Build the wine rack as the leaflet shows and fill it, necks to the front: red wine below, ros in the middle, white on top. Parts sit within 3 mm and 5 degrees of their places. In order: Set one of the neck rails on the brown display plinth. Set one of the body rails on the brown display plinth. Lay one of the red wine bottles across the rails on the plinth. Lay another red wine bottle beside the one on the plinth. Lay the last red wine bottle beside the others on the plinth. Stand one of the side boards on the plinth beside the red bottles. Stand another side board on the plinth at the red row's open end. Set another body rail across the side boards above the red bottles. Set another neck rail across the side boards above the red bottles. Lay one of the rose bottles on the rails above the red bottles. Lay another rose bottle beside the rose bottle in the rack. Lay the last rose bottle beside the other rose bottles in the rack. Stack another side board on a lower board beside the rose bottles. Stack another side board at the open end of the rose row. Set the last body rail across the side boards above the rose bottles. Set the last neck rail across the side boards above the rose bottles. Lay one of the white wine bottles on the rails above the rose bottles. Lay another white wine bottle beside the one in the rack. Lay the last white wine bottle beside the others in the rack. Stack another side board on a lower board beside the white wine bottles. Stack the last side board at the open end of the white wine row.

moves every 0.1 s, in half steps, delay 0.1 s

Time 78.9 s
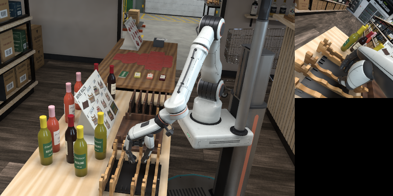C523 R503695531499600502400498510020t521546677i533587678m509587678r486557593l470555584e576561599

R500512504
hold
hold
hold
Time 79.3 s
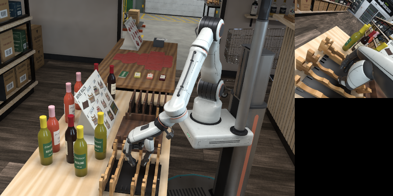C523 R503698531498600501400498509020t521546677i533587678m509587678r486557593l470555584e575562597

hold
hold
R498498504
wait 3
R500518500
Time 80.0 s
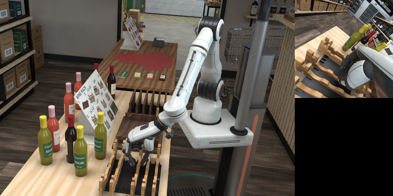C523 R503698531498600501400498509020t521546677i533587678m509587678r486557593l470555584e575561597

R501538498
R501544498
R500536500
R501528503
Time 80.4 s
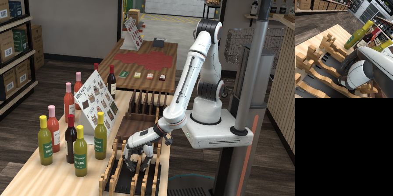C523 R503705531499600501400499509020t521546677i533587678m509587678r486557593l470555584e572564593

R501524503t500502500i500499500
R502522501i500498500m500499500
R502520501t500503500i500496500m500497500
R501512503t500506500i500494500m500495500
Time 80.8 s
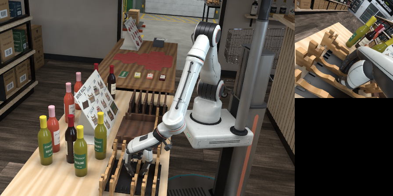C523 R503711531499600501400499509018t521547677i533586678m509586678r486557593l470555584e570566589

Ri500494500m500495500
Rt500505500i500494500m500495500
Rt500501499i500498499m500499499
Rt502516495i499492497m500493497r500500498l500500499
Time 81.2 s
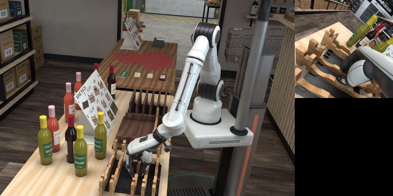C523 R503712531498600501400498509009t521551677i534581679m509581679r486557593l470555584e569567588

Rt503531487i497485493m499487493r500500496l501500496
Rt505542481i496479491m498481490r500500496
R502494501r500500496l501501496
R500478500t505539482r500500496l501501496
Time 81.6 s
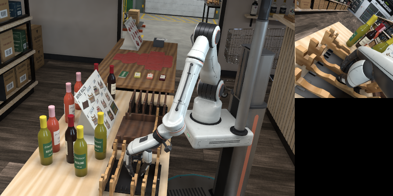C523 R503712531498600501400498509006t521554676i534580678m508581677r486557590l470556581e569567588

R499460502m500482491r500501496
R501448503r500501496l500501497
R501444503r500501496l500501497
R495436506500504500500
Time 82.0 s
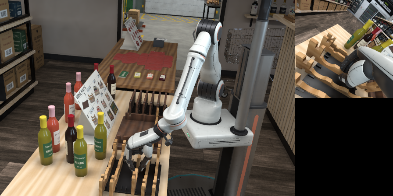C523 R503704531498600500400498509005t521554676i535580678m509581677r486558585l470557577e572564592

R488424514500512500500r500501496l500501497
R476410533502528501500
R468400549502542501500
R470404559500550500500r499502499l500501499
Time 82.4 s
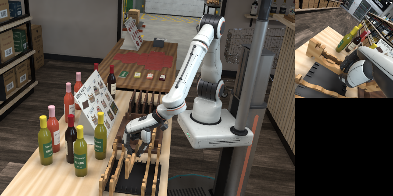C523 R499686536497600501403497524005t521554676i535580678m509581677r486558581l469558573e576560601

R473412565501556498500
R481416567501556498500
R487418568501556498500
R494422569500556500500
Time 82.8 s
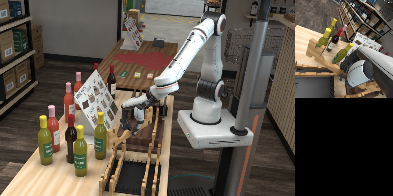C523 R493666549498600500421498561005t521554676i535580678m509581677r486560580l469559572e578558608

R495428570501556503500
R496438568501556503500
R498450569499556502500
R496468568500556500500i494479491r500501499
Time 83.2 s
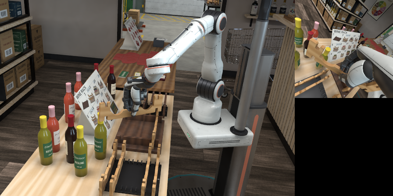C523 R492652564496600499453499588005t521554676i535580678m509581677r486560580l469559572e579557612

R495482565503556499500
R495500563503556499500
R493512562501556498500
R493524562502556496500
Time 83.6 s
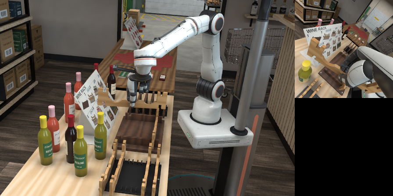C523 R491649578496600499494501600005t521554676i532581678m508581677r486561579l469559572e576557612

R493532562503556495500
R491538561502556496500
R492540559502554496500
R493542557502554496500
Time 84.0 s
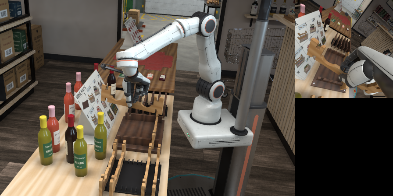C523 R490656591499600501536500593005t521554676i532581678m508581677r486561579l469559572e567560611

R493542557502556496500
R493544557501554498500
R494544555500554500500
R495542554500554500500
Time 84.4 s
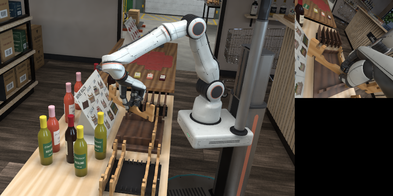C523 R488667603501600501572498570005t521554676i532581678m508581677r486561579l469559572e557563611

R495542554500554500500
R493542553500554500500
R491542552499554502500
R492542550499554502500
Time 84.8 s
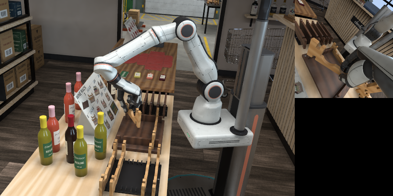C523 R486677614502600501594498533005t521554676i532581678m508581677r486561579l469559572e547567616

R493542548499550502500
R494548542499544502500
R496552534499536502500
R497546519499520502500
